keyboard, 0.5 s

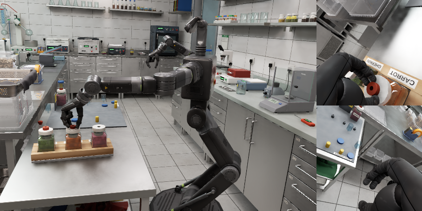R -29 282 2162, 0 100 0, -100 0 4, 30, tips 15 25 125, 24 69 126, 6 69 125, -10 40 66, -21 39 60. L -363 437 1204, -2 100 -3, 97 1 -24, 24, tips 13 -25 124, 24 -63 126, 6 -64 126, -10 -44 56, -22 -42 51. Base. Camera 585, 1 26 96, 100 -5 0

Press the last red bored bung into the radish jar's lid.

L> r15 z19 thumb 1 5 0 index 0 -12 0 middle 0 -11 0 ring 0 3 7 little 1 3 7
